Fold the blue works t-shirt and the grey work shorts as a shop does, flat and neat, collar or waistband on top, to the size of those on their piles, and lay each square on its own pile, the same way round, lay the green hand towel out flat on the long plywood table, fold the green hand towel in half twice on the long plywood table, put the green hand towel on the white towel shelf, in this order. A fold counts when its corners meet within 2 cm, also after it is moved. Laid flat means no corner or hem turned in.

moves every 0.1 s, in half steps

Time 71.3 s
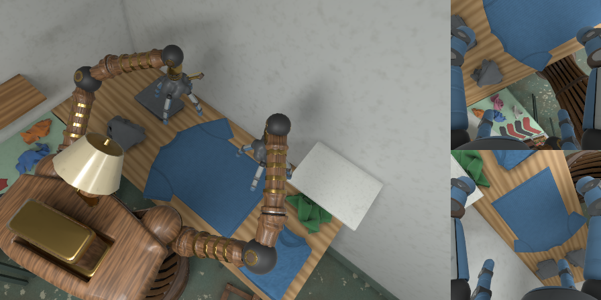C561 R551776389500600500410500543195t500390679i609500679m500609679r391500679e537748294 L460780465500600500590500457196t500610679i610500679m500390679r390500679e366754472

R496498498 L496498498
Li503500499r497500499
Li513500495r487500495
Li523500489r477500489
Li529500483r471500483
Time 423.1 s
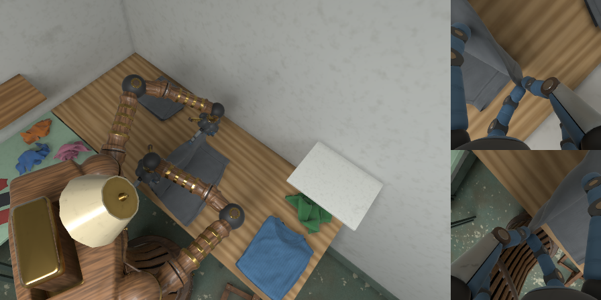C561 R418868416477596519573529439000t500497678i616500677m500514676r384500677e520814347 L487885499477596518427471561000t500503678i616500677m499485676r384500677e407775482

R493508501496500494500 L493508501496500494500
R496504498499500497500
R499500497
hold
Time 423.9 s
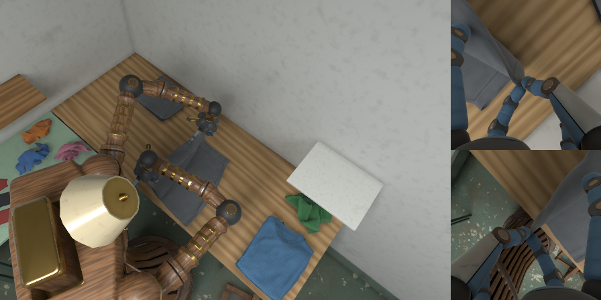C561 R417870416480597517574526438000t500497678i616500677m500514676r384500677e518813349 L486887500480597517426474562000t500503678i616500677m499485676r384500677e404776483

R499498493
hold
hold
hold
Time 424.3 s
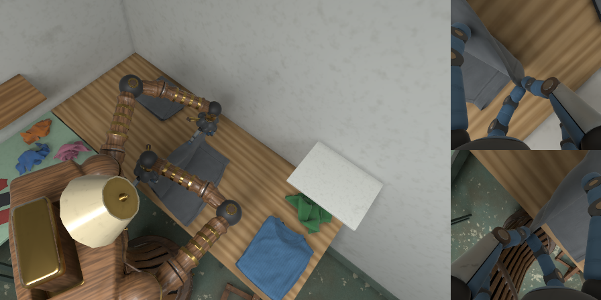C561 R417870416480597517574526438000t500497678i616500677m500514676r384500677e518813349 L486887499480597517426474562000t500503678i616500677m499485676r384500677e404776483

hold
hold
hold
hold
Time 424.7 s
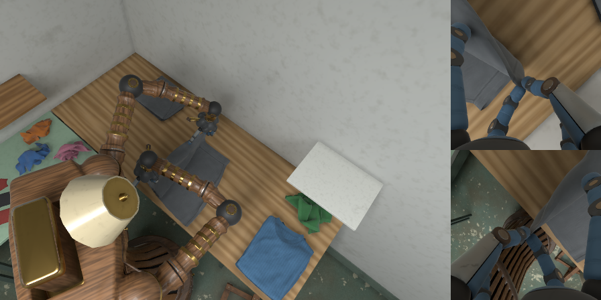C561 R417870416480597517574526438000t500497678i616500677m500514676r384500677e518813349 L486887500480597517426474562000t500503678i616500677m499485676r384500677e404776483

hold
hold
hold
hold
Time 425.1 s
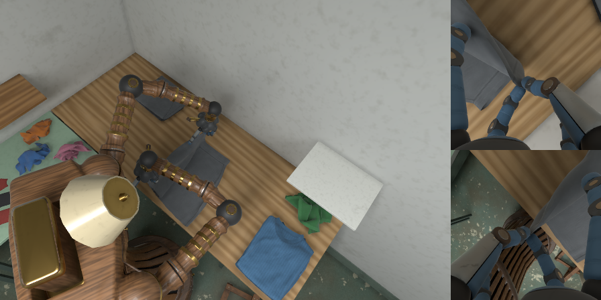C561 R417870416480597517574526438000t500497678i616500677m500514676r384500677e518813349 L486887500480597517426474562000t500503678i616500677m499485676r384500677e404776483

hold
hold
hold
R502500495501500503500 L502498496502500501500
R503502493505500504500 L502500495503500503500
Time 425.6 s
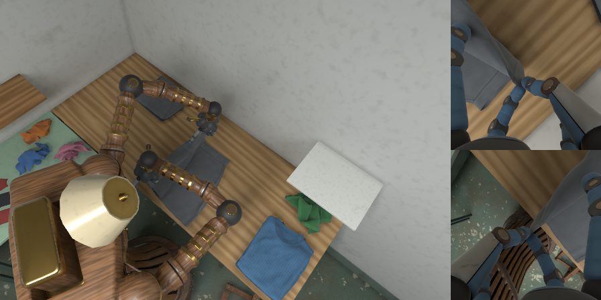C561 R417870416479596517574527438000t500497678i616500677m500514676r384500677e519814348 L486887500480596517426473562000t500503678i616500677m499485676r384500677e405776483

R507504488508500508500 L506500492506500507500
R511506485511500514500 L509502489510500511500
R517510481516500518500 L515504485514500517500
R521514477519500521500 L519506482517500521500
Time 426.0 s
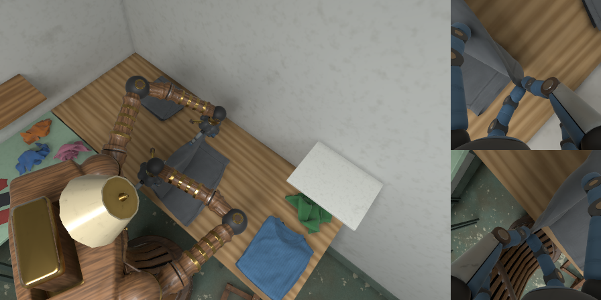C561 R419872414470592525571539441000t500497678i616500677m500514676r384500677e526821339 L488888498471593523429463560000t500503678i616500677m499485676r384500677e414776481

R524518476518500523500 L520508480519500521500
R522518475518500523500 L517510481519500521500
R522520475520500524500 L517512481517500521500
R525522474520500524500 L520512480518500519500
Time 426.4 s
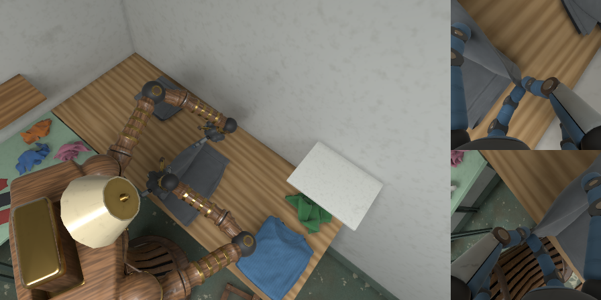C561 R424875409455581538562559448000t500497678i616500677m500514676r384500677e536838319 L492890495457583535436444553000t500503678i616500677m499485676r384500677e432779477

R525526472520500524500 L520514478520500520500
R529528469521500522500 L521518477519500521500
R532532468521500522500 L523520477517500521500
R534534467518500523500 L523522477516500518500
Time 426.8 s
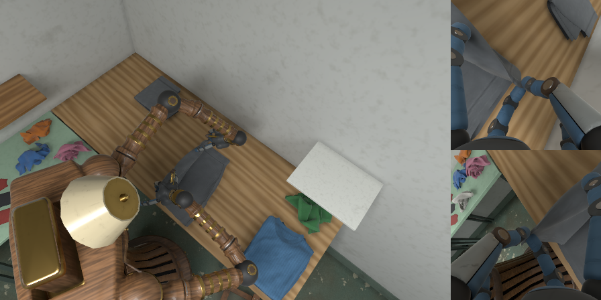C561 R431881404442565549550576459000t500497678i616500677m500514676r384500677e538857293 L497894491445570545446428545000t500503678i616500677m499485676r384500677e449786469

R535538465518500523500 L524526476516502518500
R536542463518500523500 L525526474518502519500
R538546462518500523500e461560374 L527528473518500519500
R541546461518500523500e453556383 L527532473516500518500
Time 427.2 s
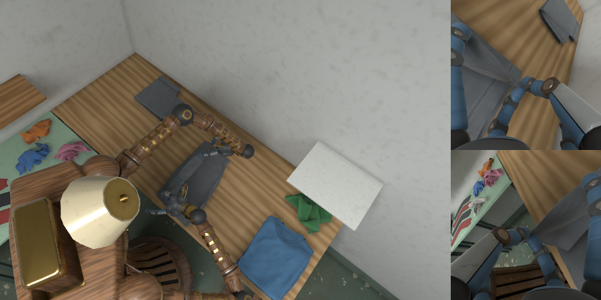C561 R439890396432546557535589471000t500496678i616500677m500514676r384500677e532872264 L502900486435555553458416535000t500503678i616500677m499485676r384500677e464798460

R544548460516500518500e451546398 L528532471515500515500
R544552458512498512500 L530532472512502512500
R544552458503498503500 L530532472
R544552458495498496500 L530534472500500500500
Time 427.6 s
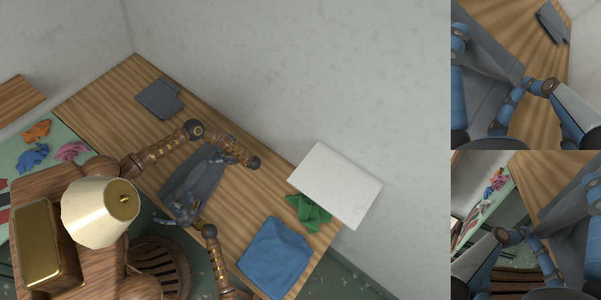C561 R449901388428533561525594478000t500496678i616500677m501514676r384500677e523880244 L509907480431544557466410528000t500503678i616500677m499485676r384500677e476811448

R545552457492498492500 L531534470497500497500
R545552457491500490500 L533532469498502495500
R544546458489500486500 L533530469495502491500
R544544458486498483500e522466479 L531528470490500487500
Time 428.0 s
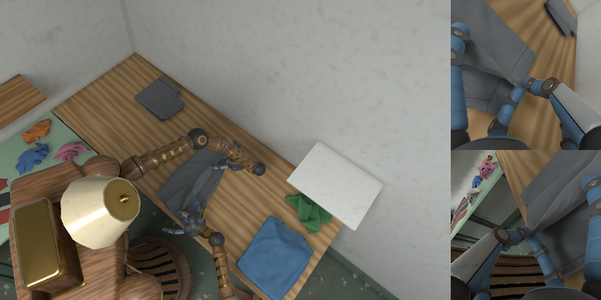C561 R460913378431542558532591473000t500496678i616500677m501514676r384500677e524875235 L517915474432548556463412531000t500503678i616500677m499485676r384500677e480818441

R537536466486498483500 L526524476489500486500
R528526475487500485500 L519516482490502489500
R518518484490500489500 L512510488492502492500
R509510489494500493500 L506506492496500494500
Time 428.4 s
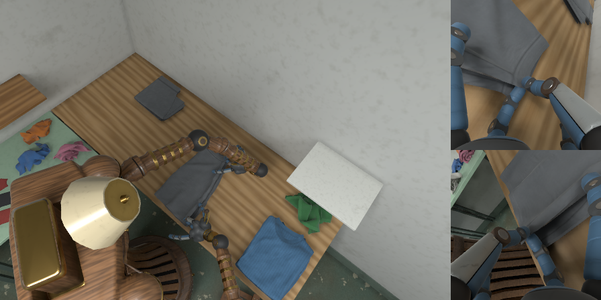C561 R467920372435554554541584465000t500496678i616500677m501514676r384500677e529869232 L522920470437557552456418537000t500503678i616500677m499485676r384500677e481819441

R502504495497500497500
hold
hold
hold
hold
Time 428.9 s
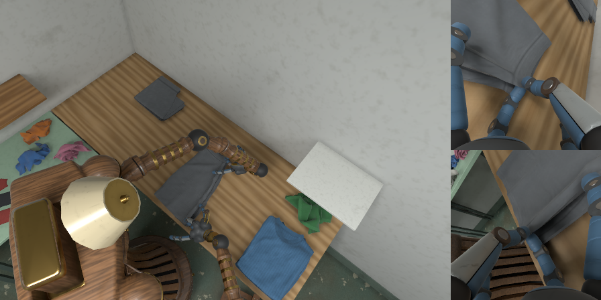C561 R468920372436556553543583464000t500496678i616500677m501514676r384500677e529868232 L523920469438558552455419537000t500503678i616500677m499485676r384500677e481819441

hold
R497498501
hold
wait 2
R502500496 L501498498
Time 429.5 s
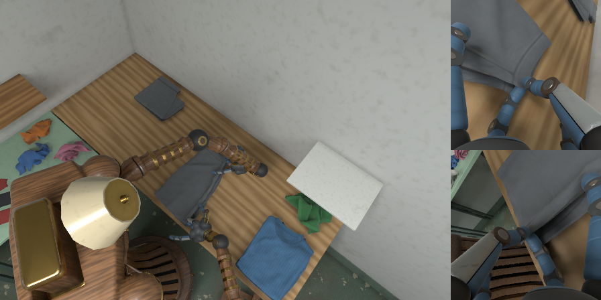C561 R468920372436556553543583464000t500496678i616500677m501514676r384500677e529868233 L523920469438558552455419537000t500503678i616500677m499485676r384500677e481819441

R503502493 L503498499
R506502492 L505498498
R506502492 L505498498
R506502492 L503498499
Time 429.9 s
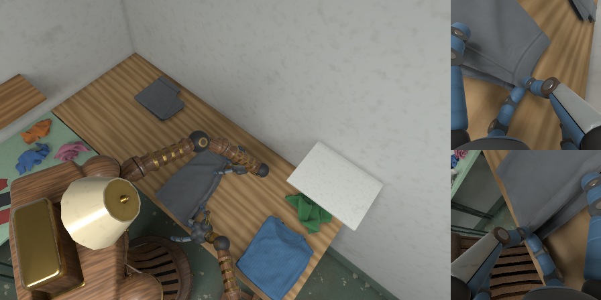C561 R470921370436556553543583464000t500496678i616500677m501514676r384500677e529867231 L524920469437558552455419537000t500503678i616500677m499485676r384500677e482820440

R504502491 L503498499
hold
hold
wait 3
Rt500525481i502500499m499467476r497500499 Lt500476481i503500499m501535475r497500499
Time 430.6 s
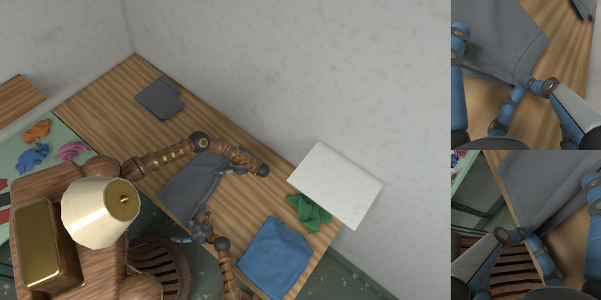C561 R470921369436556553543583464000t500496678i616500677m501514676r384500677e529867230 L525920469438558552455419537000t500503678i616500677m499485676r384500677e482820439

Rt500507491i514500492m499483489r486500493 Lt500493491i514500492m501519488r486500493
Rt500484502i521500488m499503500r479500487 Lt500514500i517500490m501498499r479500487
Rt500482501i521500487m499512504r476500484 Lt500520502i521500487m501490503r477500484
Rt500481501i517500487m499516505r483500487 Lt500520502i519500486m501486505r482500487
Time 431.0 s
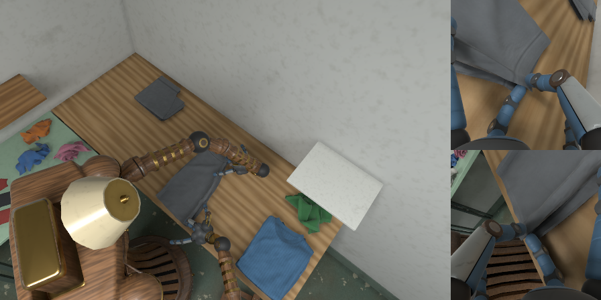C561 R470921369436556553543583464012t500484678i636500666m500515676r364500665e529867230 L525920469438558552455419537012t500516678i634500667m500484676r365500665e482820439

Rt500491500m500510503r490500492 Lt500511501
Ri506500495m500504501 Lt500502500m500497501
Rt500501501 Li503500497
Rm500504502 Lt500498500i503500497
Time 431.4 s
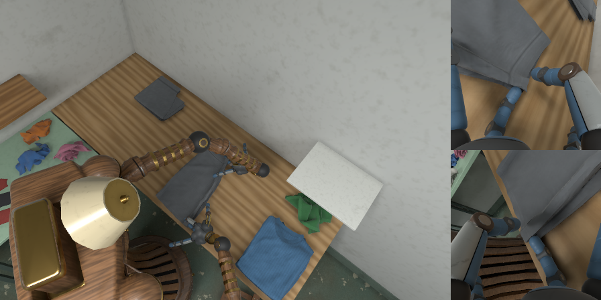C561 R470921369436556553543583464028t500475679i647500657m500522678r354500657e529867230 L525920469438558552455419537031t500526679i641500662m500475679r354500658e482820439

Li503500497
Rm501505502 Li503500497
Li503500498
R503500497m501505502 L500498496
R508496492m501506502 L506496492i505500496
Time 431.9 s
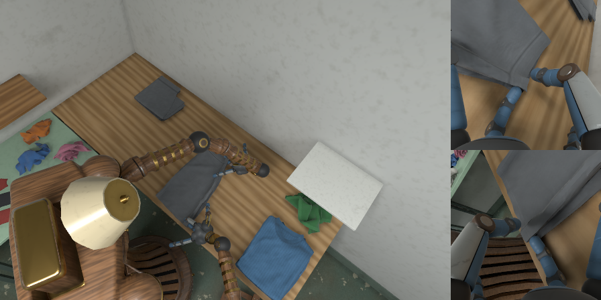C561 R471921369436556553543583464028t500475679i646500657m500523678r354500657e529867230 L525920469438558552455419537030t500525679i641500662m500475679r354500658e482820439

R515488485499500497500 L515488485498500499500i505500495
R526480476497502497500m500505502 L524478476497502497500i504500496
R526464476492504492500m499500500 L523460473493506490500i504500497
R521444483487508485500m499497499e538432497 L513442475486508483500i503500497
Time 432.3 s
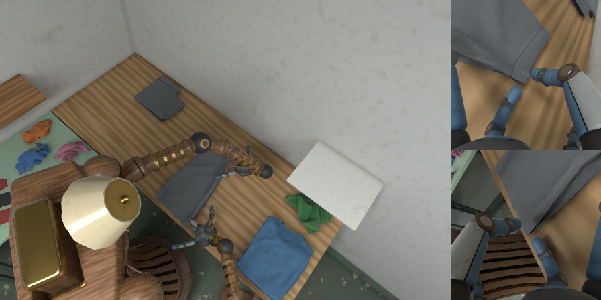C561 R476917365439560553545580461033t500475679i646500657m500528680r354500657e531860226 L530916464441562552453421541030t500525679i643500661m500475679r354500658e483816438

R511430494482512481500e549418517 L497428486480512480500i503500497
R505428504479514482500e552418536 L481426494478514481500
R501432512477516488500e547432547 L472432499477516488500
R503442514477518492500e539446550 L467440501477518492500
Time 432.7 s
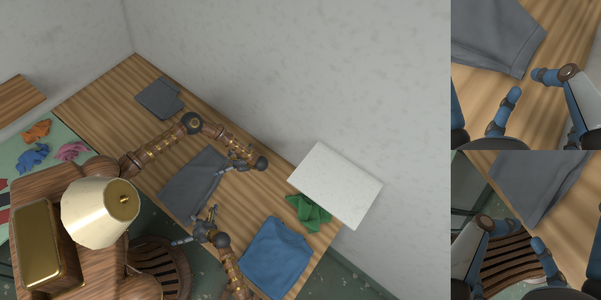C561 R479902365453574548549567444031t500475679i646500658m500526679r354500657e542843232 L529901461455576547449435557030t500525679i645500658m500475679r354500658e471796453

R504452515480520496500e533450549 L462450503476520494500
R506460516479522497500 L456458505476522496500
R508468517477522497500 L451466507476522496500
R510476517477522497500 L448472510476522496500
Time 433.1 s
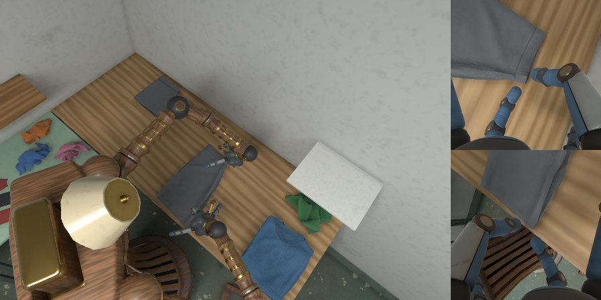C561 R481893368463583542540555426031t500475679i646500658m500526679r354500657e548832244 L520892461467586539458449575030t500525679i645500658m500475679r354500658e455784465

R512482518479522497500 L444478513478522495500
R514488517479520497500 L441486511478520495500
R514494517477520497500 L441492511477520497500
R515498520477522497500 L440496513477522497500e408506545
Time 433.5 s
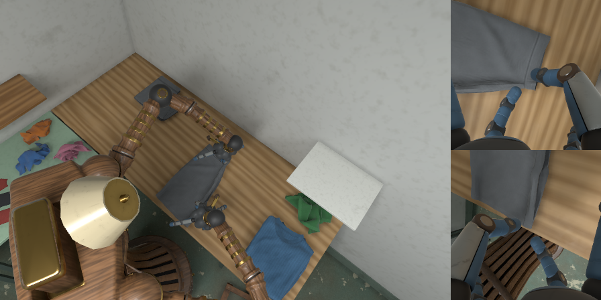C561 R485891372471590532527540413031t500475679i646500658m500526679r354500657e552823257 L508889464476593529471464589030t500525679i645500658m500475679r354500658e436778475

R517500521480522496500 L437498514476522494500e406506540
R518504519480520496500 L433502514476520494500e404506534
R517506516480518496500 L440502513480520496500
R514506513484516497500 L449502511484516497500
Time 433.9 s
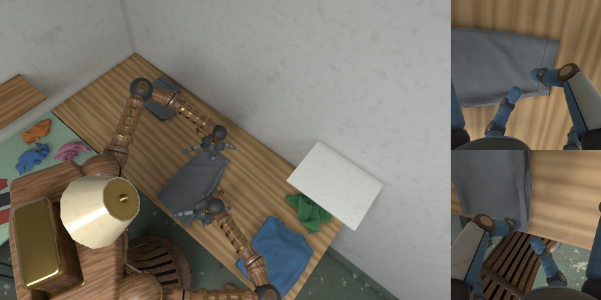C561 R489892377478595521514525404031t500475679i646500658m500526679r354500657e553817270 L494890467485597517486481597030t500525679i645500658m500475679r354500658e413779482

R511504509488512497500 L465502504487510499500
R507502503492508499500 L478502501492506499500
R503502499 L489500500496504498500
hold
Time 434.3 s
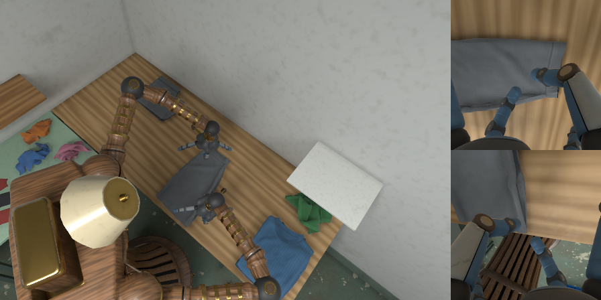C561 R491893378480597516507518402031t500475679i646500658m500526679r354500657e553816275 L489890468487599511492488599030t500525679i645500658m500475679r354500658e405780484

hold
hold
L496498498
hold
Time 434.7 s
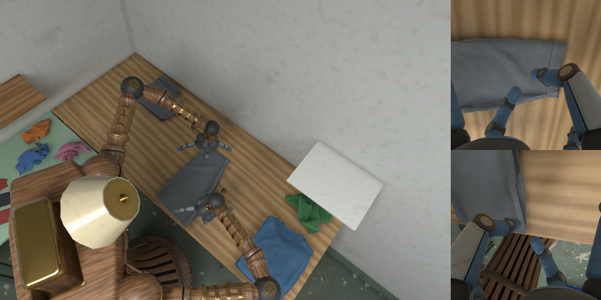C561 R491893378480597516507518402031t500475679i646500658m500526679r354500657e553816275 L489890468487599511492488599030t500525679i645500658m500475679r354500658e405780484

R499498497
R500498496
hold
hold
hold
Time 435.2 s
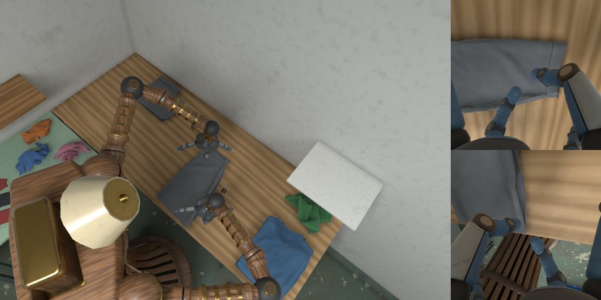C561 R491893378480597517507518402031t500475679i646500658m500526679r354500657e553816274 L489890468487599511492488599030t500525679i645500658m500475679r354500658e405780484

R500500500498502499500t500495500m500504500 L493498497500502500500t500506500m500495500
R503500503498506499500t500489500m500510500 L485498495498506499500t500511500m500489500
R504500506497510497500t500488500m500512500 L472498494496510498500t500512500m500488500
R506500511493514495500 L460498491496514498500
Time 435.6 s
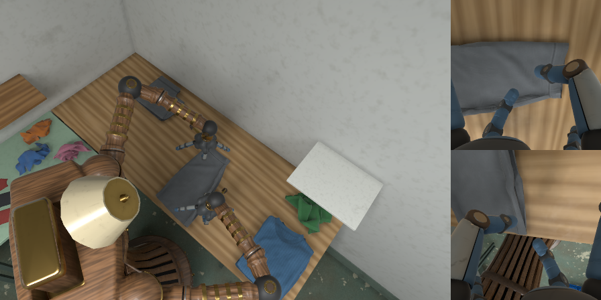C561 R492893379482597516503517401048t500466679i646500658m500533679r354500657e553815276 L486891467488599510496489599049t500535679i645500658m500466679r354500658e401779484

R509502519491520496500 L447500487495520498500
R513506525489524495500 L436504483493524497500
R511508531490526493500 L432508481493526497500
R508508536491526492500 L432510477493526497500
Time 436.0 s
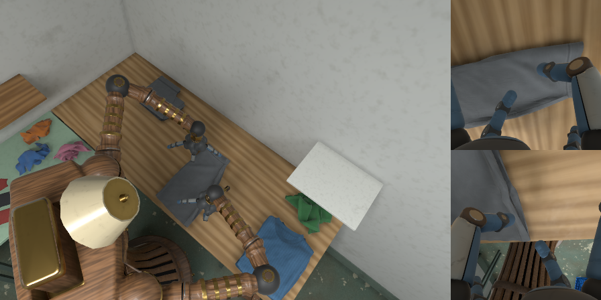C561 R494895385488599511486509401056t500462679i646500658m500538679r354500657e552812286 L473892464492599507513494599056t500538679i645500658m500462679r354500658e387779485

R507512544490526493500 L435514469493526497500
R503516552490526493500 L437520464493526497500
R499520563491526492500 L439528460493526495500
R496522568491524490500 L440532456493524495500
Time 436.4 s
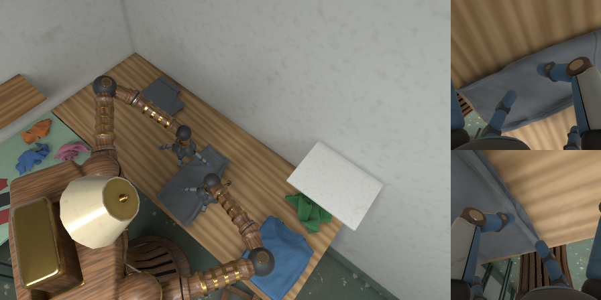C561 R496899397494600504467502406056t500462679i646500658m500538679r354500657e548812303 L459897456497600504534498594056t500538679i645500658m500462679r354500658e372781484

R495520561495520491500 L450528459495520496500
R494516548496516494500 L463522464495516498500
R497510531498512495500 L477514472496512498500
R499504517500508496500 L485508485498506499500
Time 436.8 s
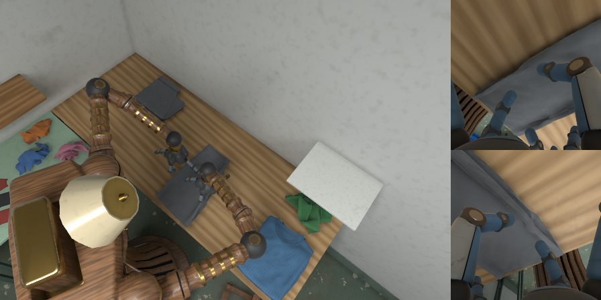C561 R495903408500600500454499411056t500462679i646500658m500538679r354500657e542813317 L451902449500600501546500589056t500538679i645500658m500462679r354500658e365784483

R499500506 L492502492
hold
L499498497
hold
R499500497
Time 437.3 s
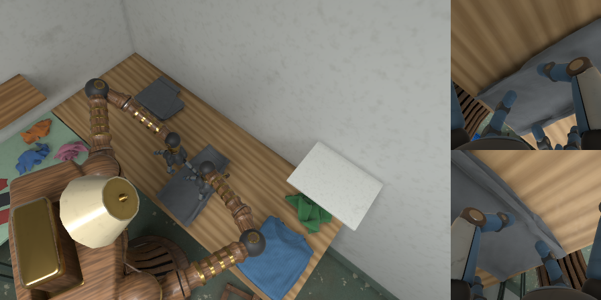C561 R495903409501600500453500412056t500462679i646500658m500538679r354500657e541812318 L450903448500600500546500589056t500538679i645500658m500462679r354500658e364784483

R498504499 L500504496
R496510500 L502510495
R495520502 L506520492
R492530503 L507530488
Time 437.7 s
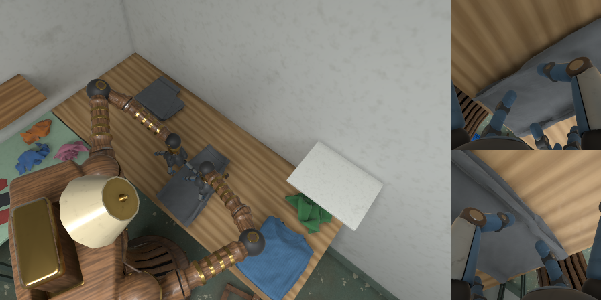C561 R494906410501600500453500412056t500462679i646500658m500538679r354500657e541814319 L450905448500600500546500589056t500538679i645500658m500462679r354500658e366787484

R490542507 L511542485
R490552509 L512550483
R489558506 L509556484
R492556503 L507556490
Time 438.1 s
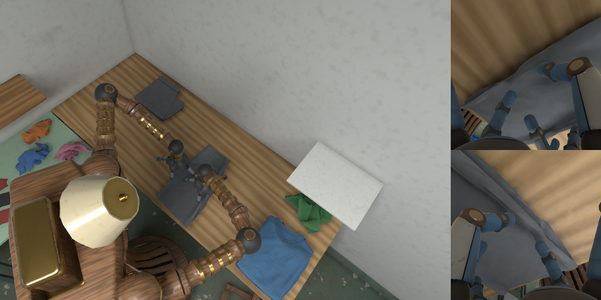C561 R492917412500600500453500412056t500462679i646500658m500538679r354500657e538821322 L453917445499600500546501589056t500538679i645500658m500462679r354500658e371797486

R496548500 L503548493
R496536498 L501536494
R496522498 L501524494
R499514497 L500514496
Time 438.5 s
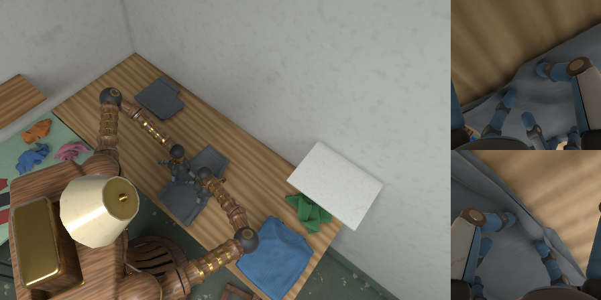C561 R491926413500600500453500412056t500462679i646500658m500538679r354500657e537825324 L454926444500600500546500589055t500538679i645500658m499463679r354500658e374805487

L499506497
hold
R499506497m501500500 Lm501498501
hold
Rt500503500m501498501 Lt500498501m501501501
Rt500505500m500496501 Lt500496501m500504501
